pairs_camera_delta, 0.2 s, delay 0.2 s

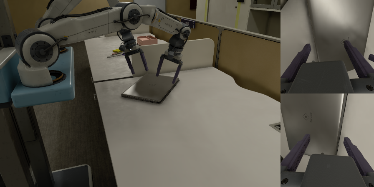R 129 -81 1103, -23 82 53, 87 42 -28, 80. L -3 -130 1228, 33 91 27, 84 -16 -52, 80. Camera 1246, -4 -90 -43

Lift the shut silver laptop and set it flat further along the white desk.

R: position x=+2 y=+0 z=+4 rotation rx=-0.3 ry=-0.3 rz=-1.3 | L: position x=+1 y=+1 z=+1 rotation rx=+0.7 ry=+0.4 rz=+0.0
